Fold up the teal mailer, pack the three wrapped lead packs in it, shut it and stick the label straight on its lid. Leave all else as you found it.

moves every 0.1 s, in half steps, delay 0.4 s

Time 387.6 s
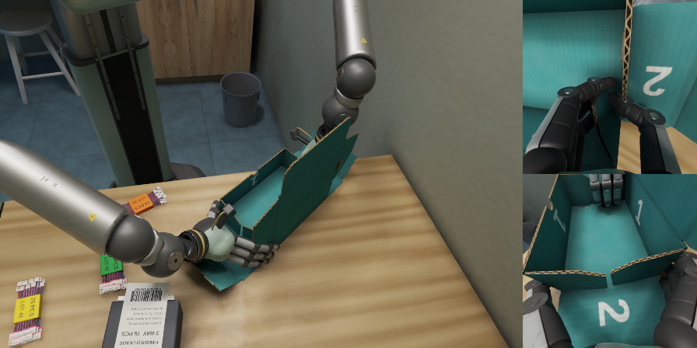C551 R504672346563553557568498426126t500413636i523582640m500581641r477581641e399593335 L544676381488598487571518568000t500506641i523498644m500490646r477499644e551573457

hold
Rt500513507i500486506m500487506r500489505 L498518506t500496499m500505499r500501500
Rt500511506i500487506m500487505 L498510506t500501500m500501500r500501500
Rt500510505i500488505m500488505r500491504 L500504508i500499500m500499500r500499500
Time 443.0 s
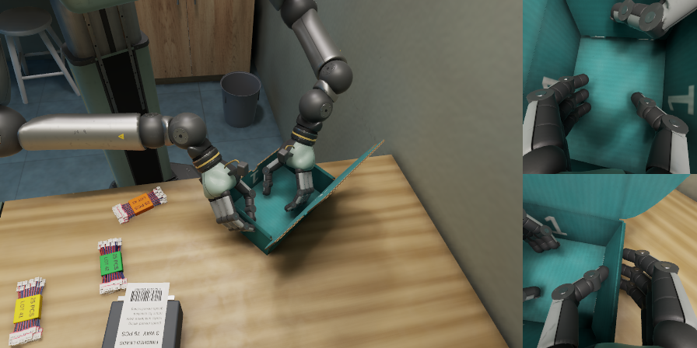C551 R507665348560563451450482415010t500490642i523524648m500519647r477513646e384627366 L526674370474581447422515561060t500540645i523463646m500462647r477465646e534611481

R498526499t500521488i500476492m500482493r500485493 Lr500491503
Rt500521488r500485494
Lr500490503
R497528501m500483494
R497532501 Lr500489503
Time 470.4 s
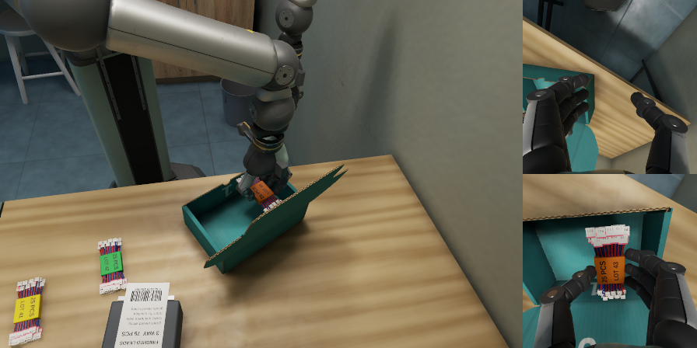C551 R512659362500600500577500564038t500472645i523529647m500528646r477528647e446557352 L521642409498598480576514563060t500540645i523462646m500462647r477462646e558557484

R497522501
R495520503
R497512501
Rt500508498i500495499m500497500r500495499
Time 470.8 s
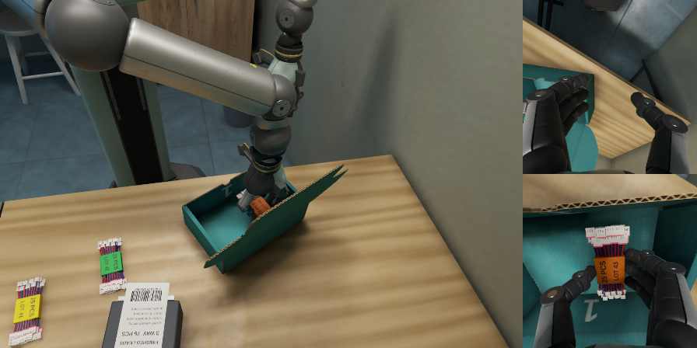C551 R512671361500600500577500564038t500472645i523529647m500528646r477528647e447564355 L521642409498598481576514563060t500540645i523462646m500462647r477462646e558557484

Rt500503500i500499500m500499500r500498500
Rt500499500i500501500m500501500r500501500
hold
Rt500499500i500501500m500501500r500501500
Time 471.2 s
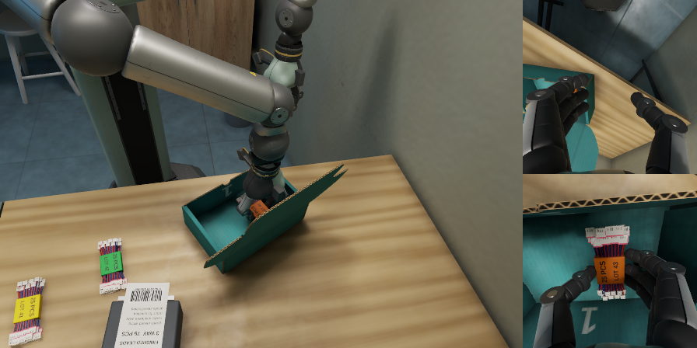C551 R512674361500600500577500564038t500472645i523530647m500528647r477528647e448566356 L521642409498598480576514563060t500540645i523462646m500462647r477462646e558557484

R496500501i500501500m500501500r500501500
Rt500499500i500502500m500502500r500502500
Rt500497500i500503500m500503500r500504500
Rr500505500
Ri500501500
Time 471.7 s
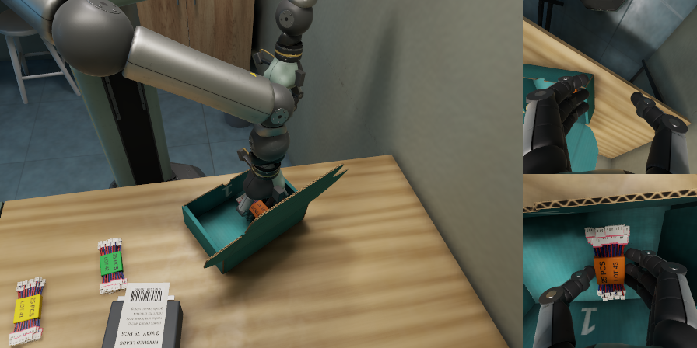C551 R512674361500600500577500564041t500470645i523531647m500529646r477530647e448567356 L521642409498598481576514563060t500540645i523462646m500462647r477462646e558557484

hold
Rt500496500i500503500m500503500r500505500
Rt500496500
Rr500504500
hold
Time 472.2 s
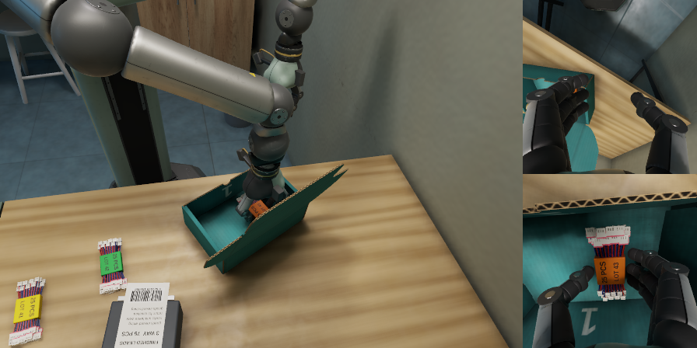C551 R512674361500600500577500564046t500468645i523533647m500532646r477534647e447567356 L521642409498598481576514563060t500540645i523462646m500462647r477462646e558557484

Rr500501500
Rt500499500
Rr500499500
Rr500498500
hold
Rr500498500
Rr500498500
R496498499r500498500
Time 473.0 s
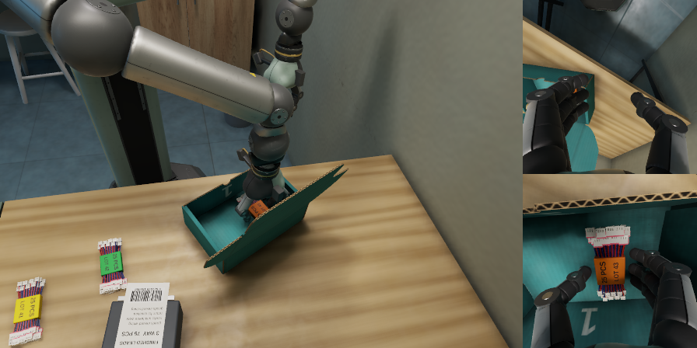C551 R512674361500600500577500564053t500464645i523536646m500534646r477536647e448567356 L521642409498598481576514563060t500540645i523462646m500462647r477462646e558557484

hold
Ri500499500
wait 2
R496472501
R495446503
R495436503e498456487
R495438503
R495436503
R491440503
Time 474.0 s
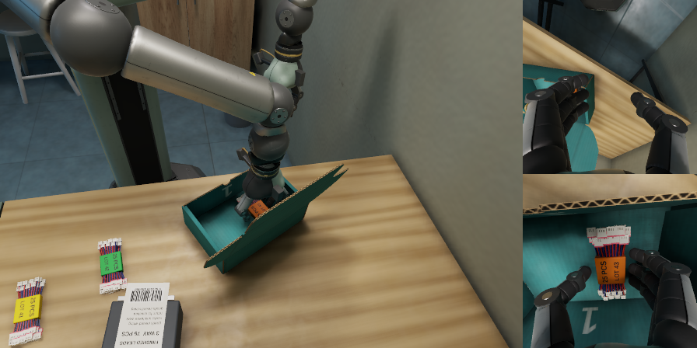C551 R512670361500600500577500564053t500464645i523535647m500534646r477535647e447563354 L521642409498598481576514563060t500540645i523462646m500462647r477462646e558557484

R471446497
R450454491
R439458487
R436462484500502500500t500498500i500501500m500502500r500502500
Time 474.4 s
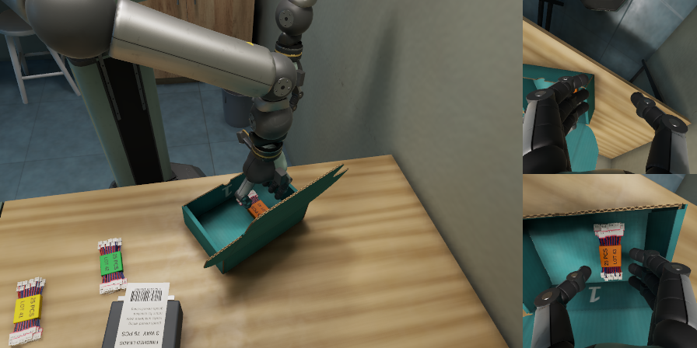C551 R511657362500600500577500564053t500464645i523535647m500534646r477535647e445554350 L521642409498598481576514563060t500540645i523462646m500462647r477462646e558557484

R423482470500506500500t500496500i500504500m500505500r500504500
R410502453502510501500t500496500m500504500e425494450
R404514445502514501500
R403514443500514500500
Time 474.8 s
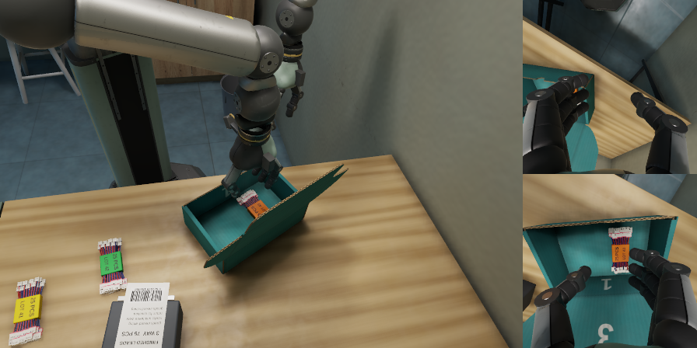C551 R501647360500600500577500563053t500464645i523535647m500534646r477535647e434548340 L521642409498598481576514563060t500540645i523462646m500462647r477462646e558557484

R403514443499514502500
R402512445499514502500
R402512445500514500500e410500474
R402514445500514500500
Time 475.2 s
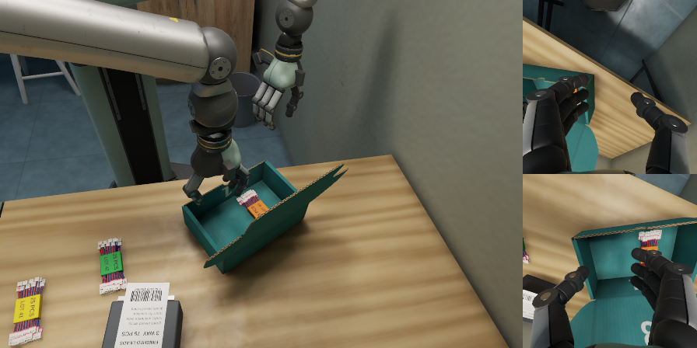C551 R482648350500600500582500557060t500460645i523538646m500538646r477538647e415547329 L521642409498598481576514563060t500540645i523462646m500462647r477462646e558557484

R402514445500512500500
R402514445499512502500
R413510450499512502500
R423510457500512500500e430500502
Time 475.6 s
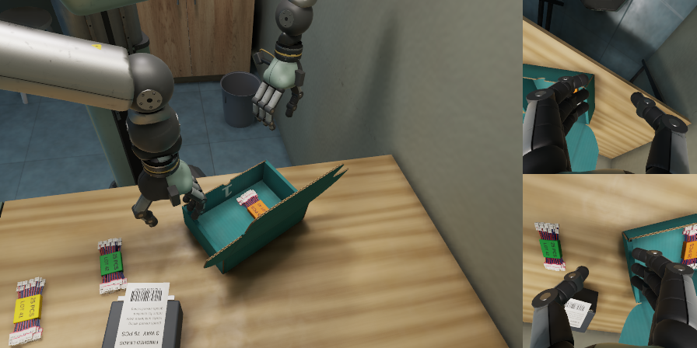C551 R461651338500600500588500548060t500460645i523539646m500538646r477538647e394548323 L521642409498598480576514563060t500540645i523462646m500462647r477462646e558557484

R443508468500508500500
R463502478500504500500
R480500490
hold
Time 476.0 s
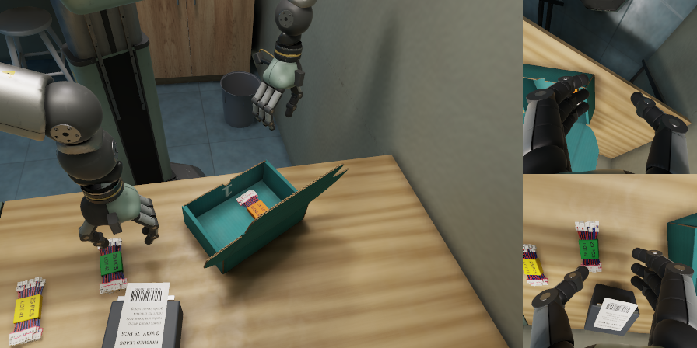C551 R441654327500600500592500540060t500460645i523539646m500538646r477538647e375549322 L521642409498598481576514563060t500540645i523462646m500462647r477462646e558557484

hold
hold
hold
hold
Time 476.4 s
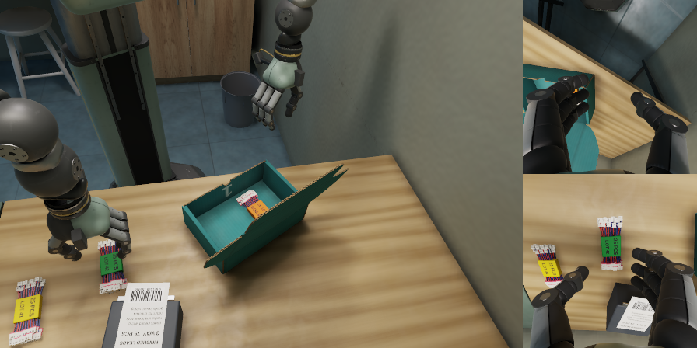C551 R434655323500600501593500537060t500460645i523539646m500538646r477538647e370549322 L521642409498598481576514563060t500540645i523462646m500462647r477462646e558557484

R501498503
hold
hold
hold
R498522506
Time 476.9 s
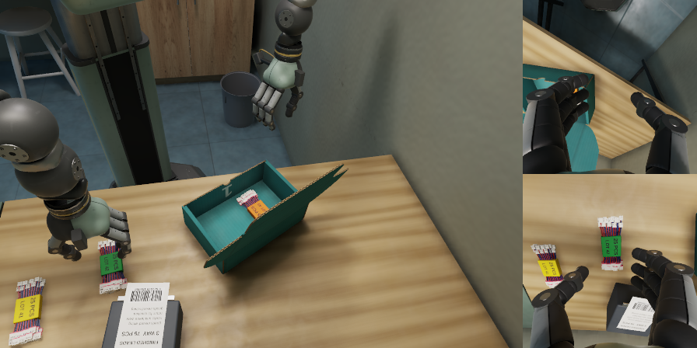C551 R434655323500600500593500537060t500460645i523539646m500538646r477538647e370549322 L521642409498598481576514563060t500540645i523462646m500462647r477462646e558557484

R499544510t500501500i500499500
R498552512
R499550510500502500500t500502500i500498500m500498500r500498500
R498544508t500502500i500499500m500499500r500499500
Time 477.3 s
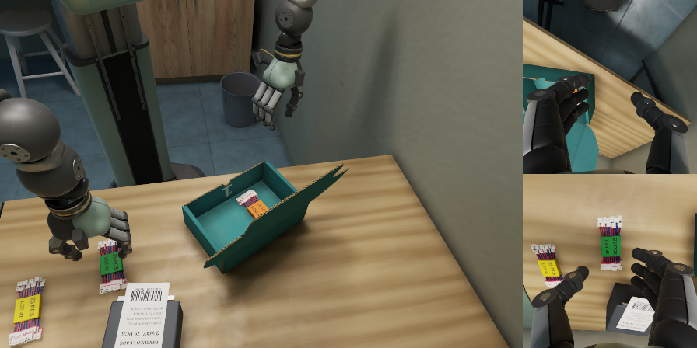C551 R435657323500600500593500537060t500460645i523539646m500538646r477538647e370550322 L521642409498598481576514563060t500540645i523462646m500462647r477462646e558557484

R498540506t500506500i500497500m500497500r500497500
R499536504t500503500
R497532501i500498500e515514500
R497520501t500506499i500496500m500496500r500496500
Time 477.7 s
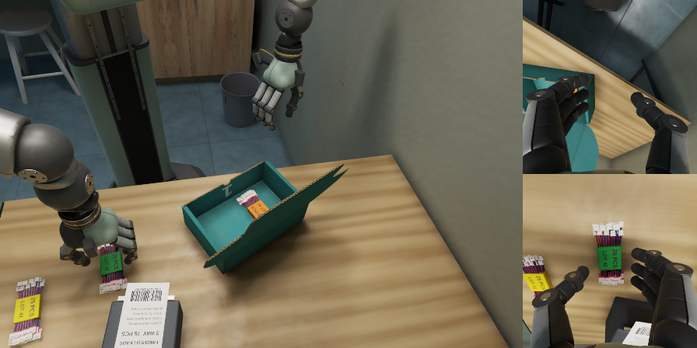C551 R435668325499600501593500536058t500461645i523538647m500538646r477538647e373556322 L521642409498598481576514563060t500540645i523462646m500462647r477462646e558557484

Rt500501500i500499500m500499500r500499500
Rt500499500i500499500m500499500r500499500
Rt500500501i500498500m500499500r500498500
Rt500502500i500499500r500499500
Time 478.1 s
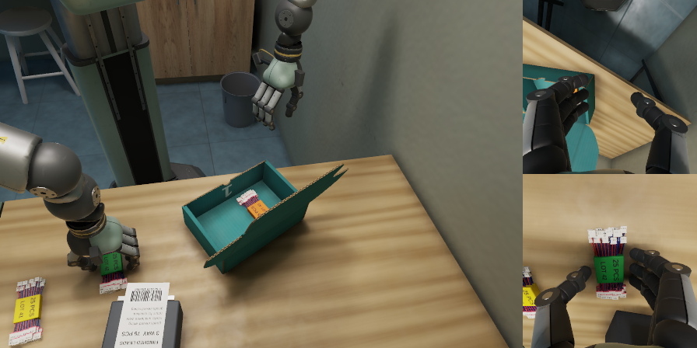C551 R435675325500600501593500536052t500465645i523535647m500535646r477535647e376559322 L521642409498598481576514563060t500540645i523462646m500462647r477462646e558557484

Rt500506499i500497500m500497500r500497500
Rt500501500i500499500m500500501r500499500
Rt500504500i500497500m500498500r500497500
Rt500501500i500499500r500498500
R499500502r500499500
Rt500505499i500497499m500497499r500497499
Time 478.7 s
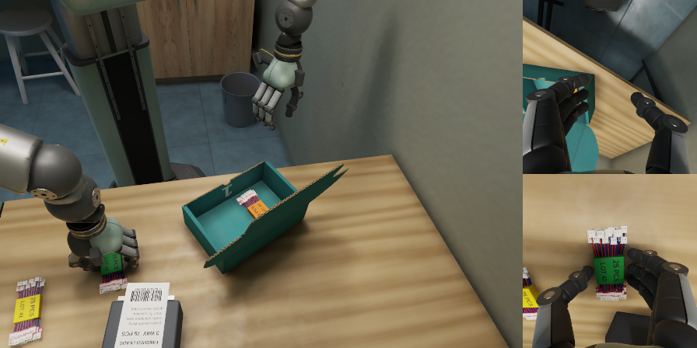C551 R435675325500600501593500536045t500469645i523531647m500532647r477531647e375559322 L521642409498598481576514563060t500540645i523462646m500462647r477462646e558557484

Rt500499500i500498500m500498500r500498500
Rt500501500
Rt500499500i500501500m500497500r500497500
Rt500504500i500499500m500499500r500498500
Rt500508498i500496499m500497499r500497499
Rt500512497i500494499m500496499r500496499
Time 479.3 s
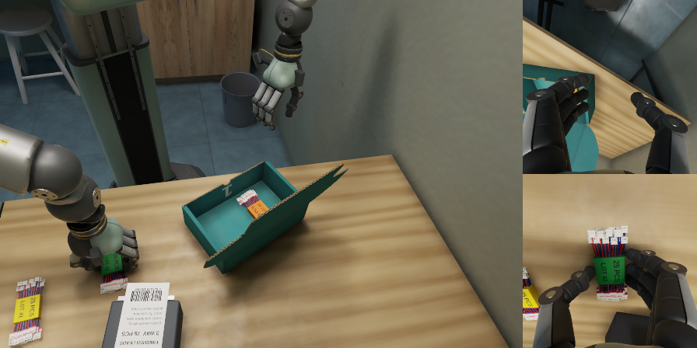C551 R435675325500600501593500536042t500470645i523530646m500530646r477530647e376559322 L521642409498598481576514563060t500540645i523462646m500462647r477462646e558557484

Rt500510497r500495499
Rt500510498i500493499m500495499r500494499
hold
hold
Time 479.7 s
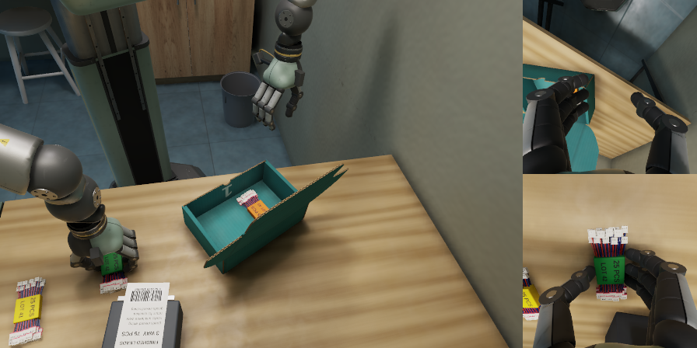C551 R435675325500600501593500536038t500472644i523530646m500528646r477529646e376559322 L521642409498598481576514563060t500540645i523462646m500462647r477462646e558557484

Ri500494499
hold
hold
R499484502
R499468502
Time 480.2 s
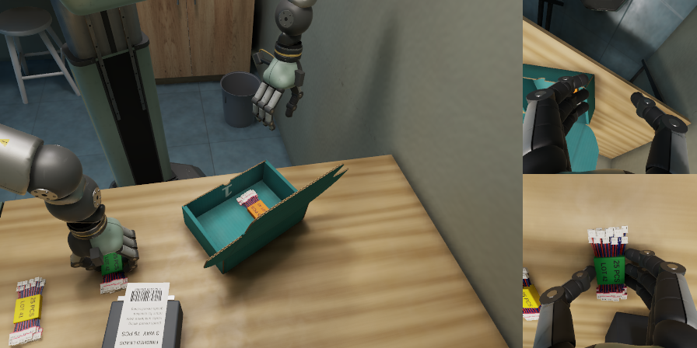C551 R435675325500600501593500536038t500472645i523529646m500528646r477528646e376559322 L521642409498598481576514563060t500540645i523462646m500462647r477462646e558557484

R500462500
R497458501
R500432500498498499500
R508408500500496500500e494450500 Le501498498
R536408499500492500500
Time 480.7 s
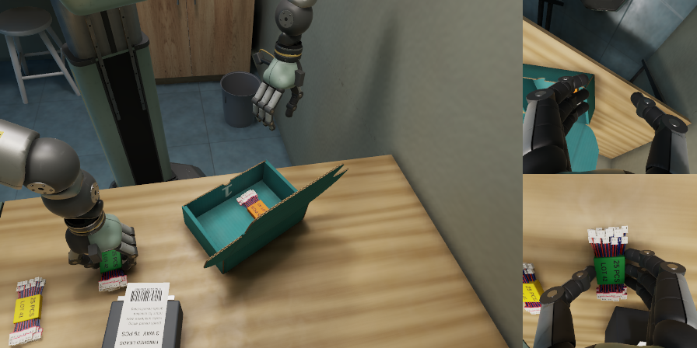C551 R435670325500600501593500536038t500472645i523529646m500528646r477528646e374557322 L521642409498598481576514563060t500540645i523462646m500462647r477462646e558557484

R565426499499486502500
R591452503499484502500
R605474507500486500500
R605490520500486500500
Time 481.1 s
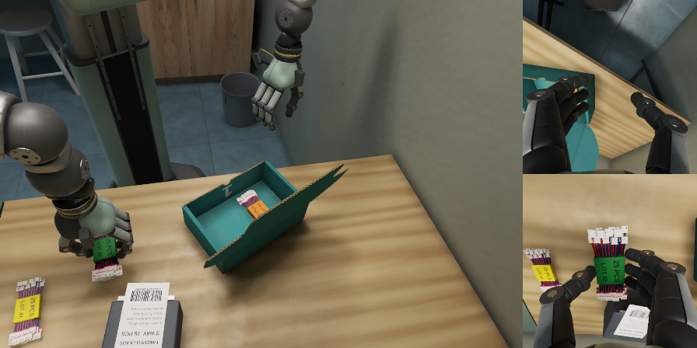C551 R438653325500600500592500539038t500472645i523529646m500528646r477528646e373548322 L521642409498598481576514563060t500540645i523462646m500462647r477462646e558557484

R600500535500486500500e607500518
R591506551500486500500
R588512561501486498500
R584516566501486498500
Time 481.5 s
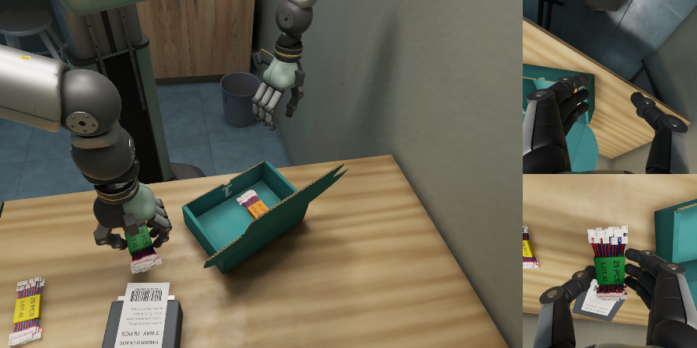C551 R457646325500600500588500548038t500472645i523529646m500528646r477528646e387545322 L521642409498598481576514563060t500540645i523462646m500462647r477462646e558557484

R582516567501486498500
R574514560498488499500e583514542
R563514553498492499500e574512539
R546510539e553512533
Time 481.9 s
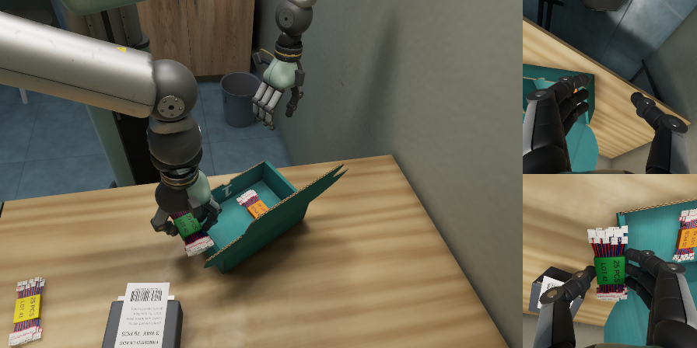C551 R477649336499600501582500557038t500472645i523529646m500528646r477528646e409547327 L521642409498598481576514563060t500540645i523462646m500462647r477462646e558557484

R530506526501500498500e533508523
R513502512
hold
hold
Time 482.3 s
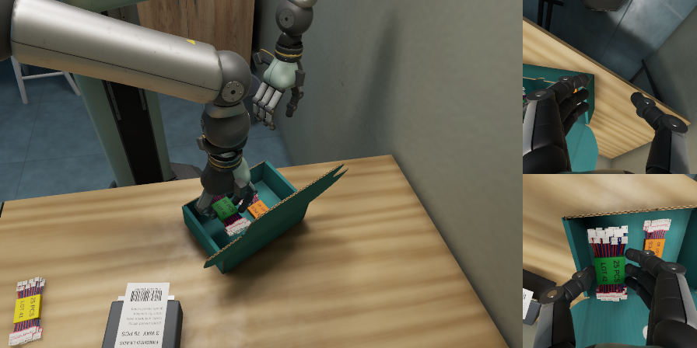C551 R494652349499600500577501563038t500472645i523529646m500528646r477528646e429550337 L522642409498598480576514563060t500540645i523462646m500462647r477462646e558556484

hold
hold
hold
R496498501
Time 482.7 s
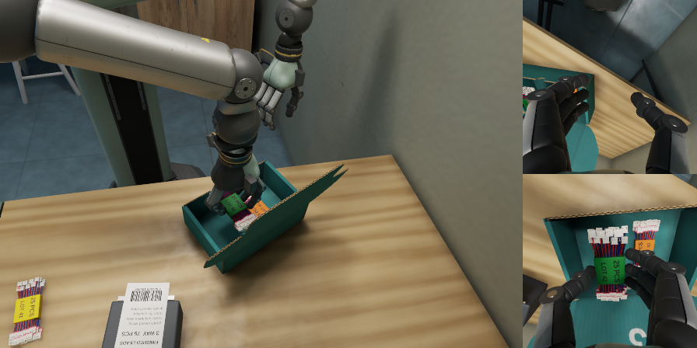C551 R496653350500600500578500563038t500472645i523529646m500528646r477528646e431551338 L521642409498598481576514563060t500540645i523462646m500462647r477462646e558557484

hold
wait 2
R499528497
R499558496
R500572494
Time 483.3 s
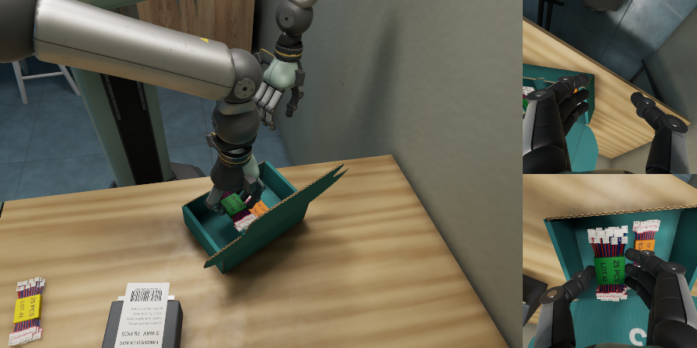C551 R496653350500600500578500563038t500472645i523529646m500528646r477528646e431551338 L521642409498598481576514563060t500540645i523462646m500462647r477462646e558557484

R500566494
R499550497
R498532499
R496522499
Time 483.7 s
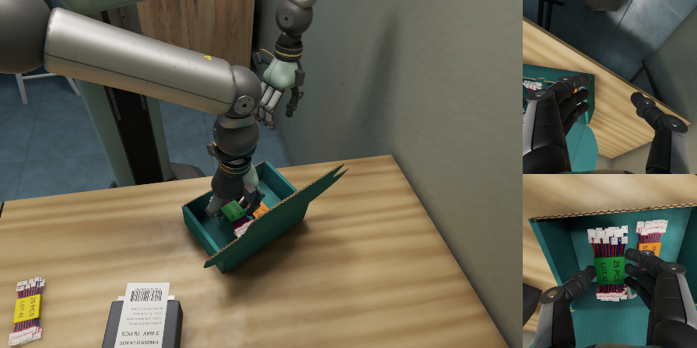C551 R497663349500600500578500563038t500472645i523529646m500528646r477528646e433557339 L521642409498598481576514563060t500540645i523462646m500462647r477462646e558557484

R496520501
R497512501
Rm500497500
R497498501t500509498i500495499r500495499
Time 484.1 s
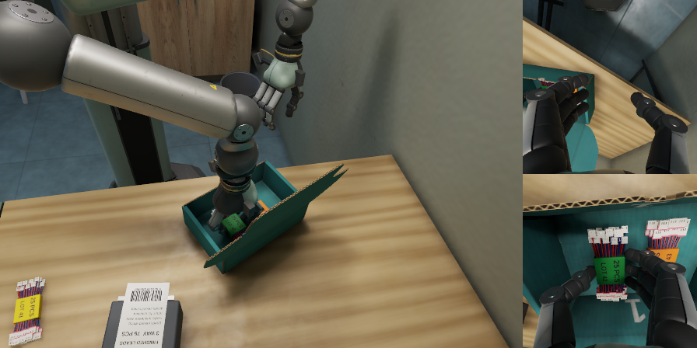C551 R497671349500600500578500563038t500472645i523529646m500528646r477528646e434562341 L521642409498598481576514563060t500540645i523462646m500462647r477462646e558557484

Rt500506499i500496500m500498500r500497500
Rt500502500i500499500m500499500r500499500
Rt500499500i500500499m500500499r500500499
Ri500501500r500501500
Ri500501500m500501500r500501500
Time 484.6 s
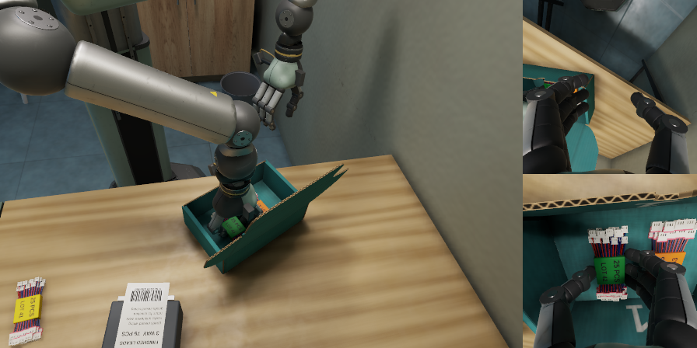C551 R497674349500600500578500563038t500472645i523530647m500528646r477529647e434564342 L521642409498598481576514563060t500540645i523462646m500462647r477462646e558557484

Rt500499499i500501500m500502500r500501500
Rt500497500i500503500m500503500r500503500
Rt500497500
Rt500497500i500501500
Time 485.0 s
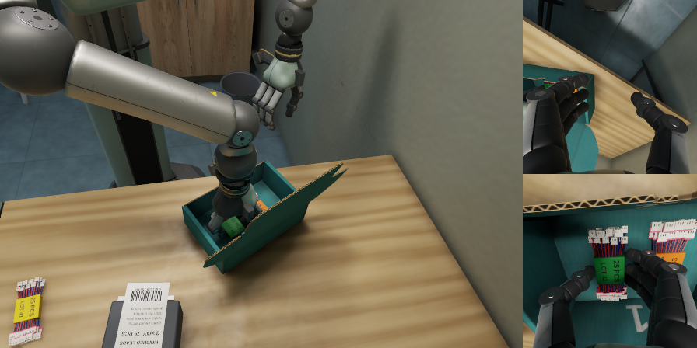C551 R497674349500600500578500563041t500470645i523531647m500529646r477530647e434564342 L521642409498598481576514563060t500540645i523462646m500462647r477462646e558557484

hold
Rt500497500m500501500r500501500
Rt500496500i500502500m500503500r500503500
hold
Rr500502500
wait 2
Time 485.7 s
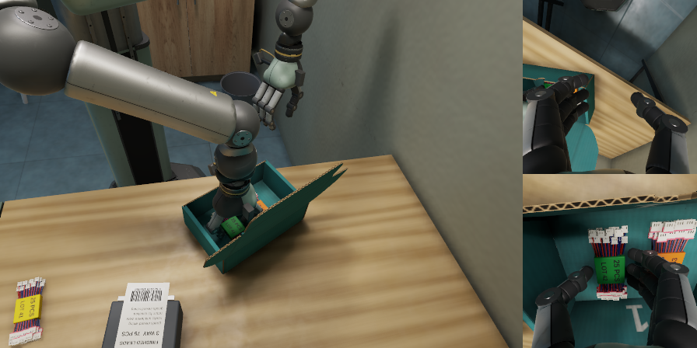C551 R497674349500600500578500563051t500465645i523534647m500534646r477534647e434564342 L521642409498598481576514563060t500540645i523462646m500462647r477462646e558557484

R496474501
R495448503
R497436503e497460491
R495438503e498458493
R495436503
R491438501
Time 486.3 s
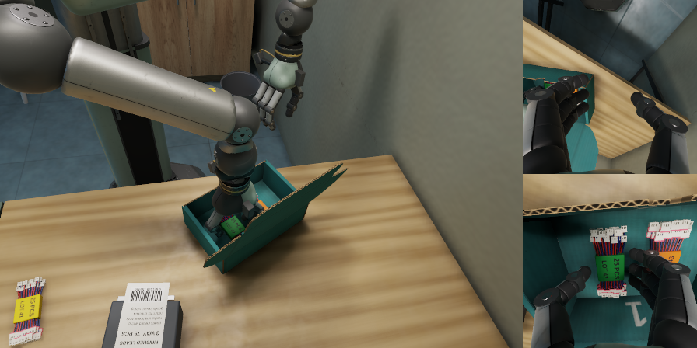C551 R497668349500600500577500563053t500464645i523535647m500534646r477535647e433561340 L521642409498598481576514563060t500540645i523462646m500462647r477462646e558557484

R472446496
R450454491
R441458488
R438462485t500498500i500502500m500502500r500502500
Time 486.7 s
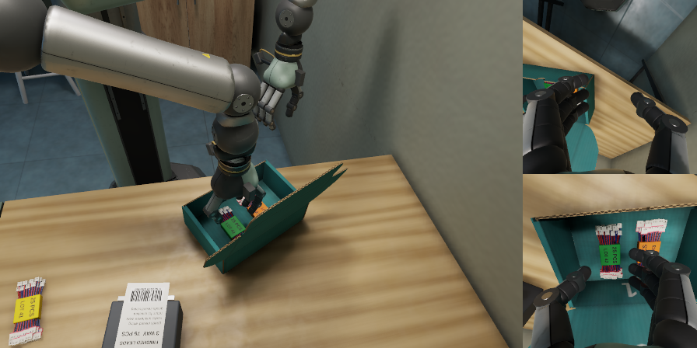C551 R496655350500600500578500563053t500464645i523535647m500534646r477535647e430552338 L521642409498598481576514563060t500540645i523462646m500462647r477462646e558557484

R425480471500504500500t500496500i500504500m500505500r500504500
R414502453500508500500e424494468
R408510445502510501500e417496470
R406508444502512501500
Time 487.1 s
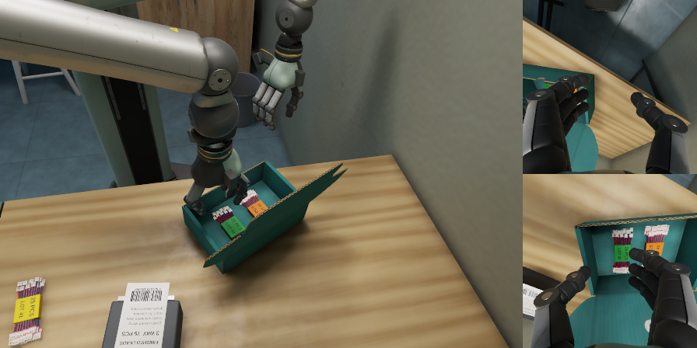C551 R484646347500600500578500563053t500463645i523535647m500535646r477535647e419546331 L521642409498598481576514563060t500540645i523462646m500462647r477462646e558557484

R406510444499512502500
R406510444499510502500
R408510446500510500500
R406510444500510500500e411500496
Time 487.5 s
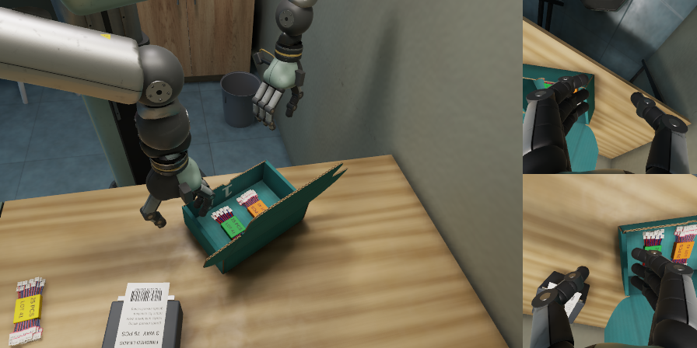C551 R465647336500600500582500557060t500460645i523538647m500539646r477538646e400545324 L521642409498598480576514563060t500540645i523462646m500462647r477462646e558557484

R408510445499510502500e421498499
R408508445499510502500e424502504
R408508445498510499500
R408512446500510500500
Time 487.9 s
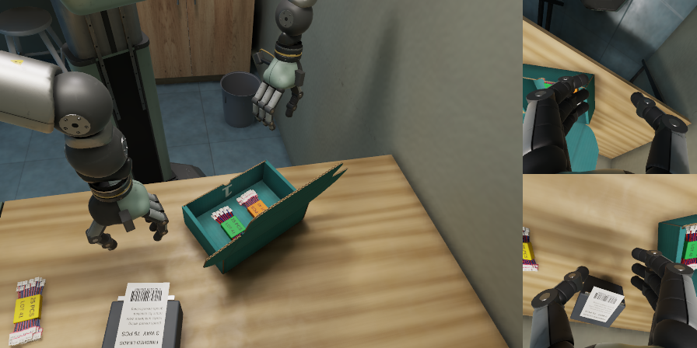C551 R445650325500600500586500551061t500460645i523538646m500539646r477538646e379546322 L521642409498598481576514563060t500540645i523462646m500462647r477462646e558557484

R408508445499512502500
R411508448499510502500
R419508452499508502500
R429506459500508500500
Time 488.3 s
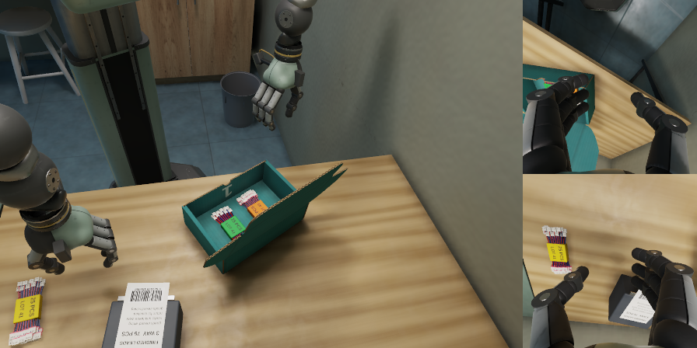C551 R425652312500600501590500544061t500460645i523538646m500539646r477538646e361547324 L521642409498598481576514563060t500540645i523462646m500462647r477462646e558556484

R447504469498508499500e471498512
R462502480
R482498490
hold
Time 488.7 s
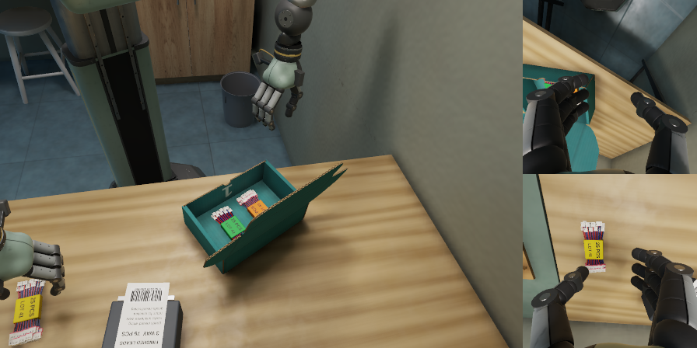C551 R409654303500600501592500538061t500460645i523538646m500539646r477538646e351549327 L521642409498598481576514563060t500540645i523462646m500462647r477462646e558556484

hold
hold
hold
hold
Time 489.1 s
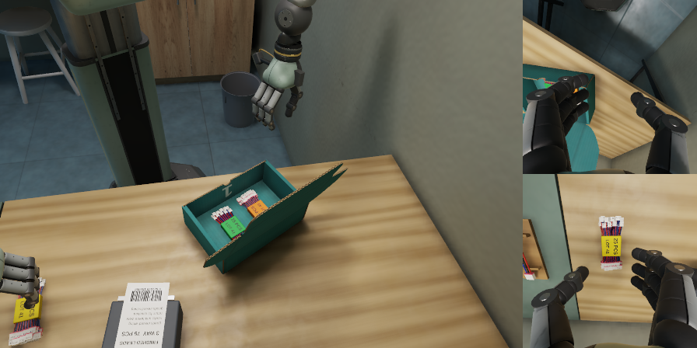C551 R403655299500600500593500536061t500460645i523538646m500539646r477538646e345548329 L521642409498598481576514563060t500540645i523462646m500462647r477462646e558557484

R501498503
hold
R501498504
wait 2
R499498502
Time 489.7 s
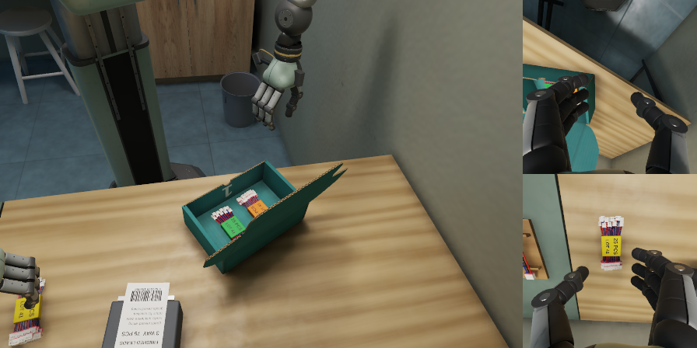C551 R403655299500600500593500536061t500460645i523538646m500539646r477538646e345548329 L521642409498598481576514563060t500540645i523462646m500462647r477462646e558557484

R499510504500502500500m500500501
R500532508500506500500
R501548511500506500500m500499500r500499500
R501552511500506500500
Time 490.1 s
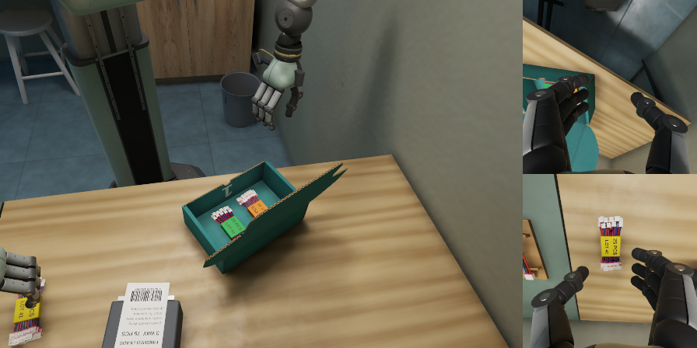C551 R403655299500600500593500536061t500460645i523538646m500539646r477538646e345549329 L521642409498598481576514563060t500540645i523462646m500462647r477462646e558557484

R501546511500506500500t500502500i500498500m500497500r500498500
R500542508t500504500m500499500
R499536504t500501500i500499500m500499500
R499534502
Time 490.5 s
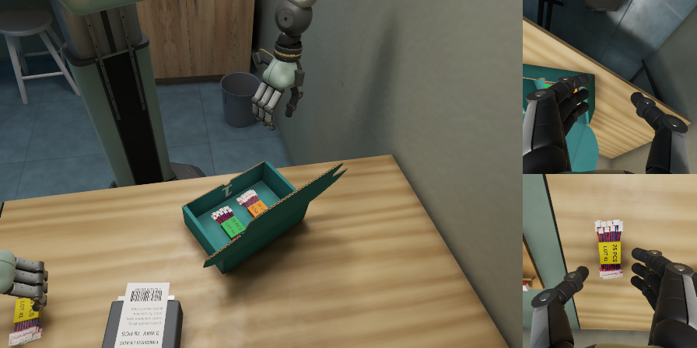C551 R403664300500600500595500532060t500460645i523538646m500538646r477538647e348552328 L521642409498598481576514563060t500540645i523462646m500462647r477462646e558557484

R499526502t500504500i500498500m500497500r500498500
R499512502t500501500i500499500m500499500r500499500
Rt500502500
Rt500506500i500497500m500497500r500497500
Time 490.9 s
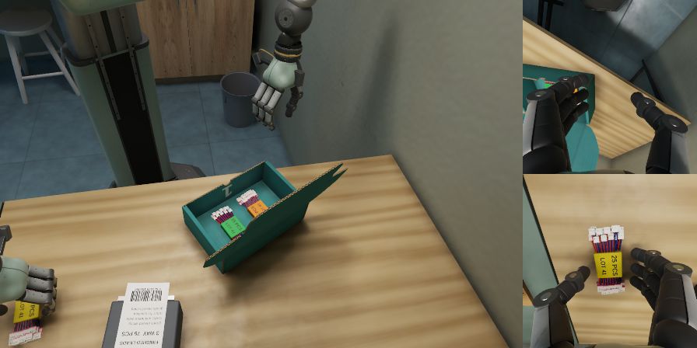C551 R403672301500600501595500530057t500462645i523537647m500537646r477537647e350555327 L521642409498598481576514563060t500540645i523462646m500462647r477462646e558557484

Rt500503500
R499498502t500501500i500499500m500499500r500499500
Rt500505500i500497500m500497500r500497500
Rt500501500r500498500
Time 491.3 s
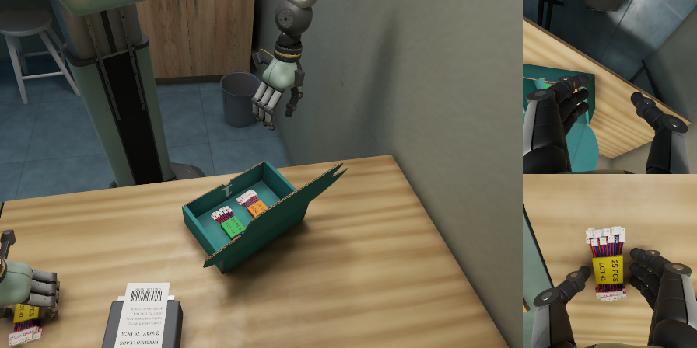C551 R403675301500600500595500530053t500464645i523536647m500536646r477535647e351557327 L521642409498598481576514563060t500540645i523462646m500462647r477462646e558557484

Rt500503500i500498500m500498500
Rt500501500i500499500r500499500
hold
Rt500505499i500497499m500497499r500497499
Rt500501500i500499500m500499500r500499500
Rt500502500i500496500m500496500r500496500
Rt500502500i500499500m500499500r500499500
Rt500507499i500497500m500497500r500497500
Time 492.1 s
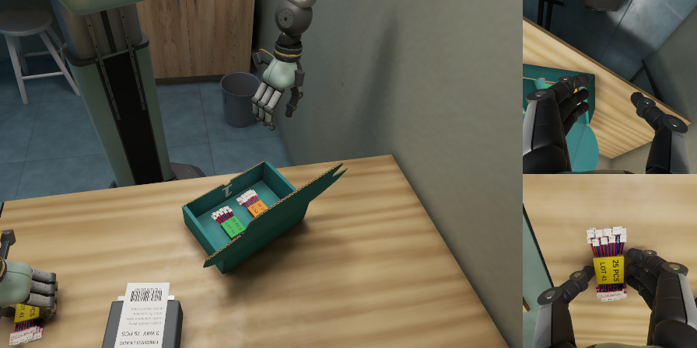C551 R403675301500600500595500530045t500469645i523532647m500532646r477532647e351557327 L521642409498598481576514563060t500540645i523462646m500462647r477462646e558557484

Rt500511497i500495499m500496499r500496499
Rr500495499
Rt500510498i500493499m500495499r500493499
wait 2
Rr500494499
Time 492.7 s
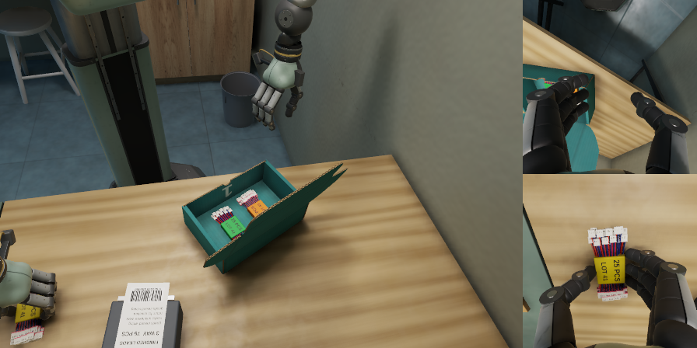C551 R403675301500600500595500530038t500473644i523530646m500529646r477530646e351557327 L521642409498598481576514563060t500540645i523462646m500462647r477462646e558557484

hold
hold
R499484502
R499468502
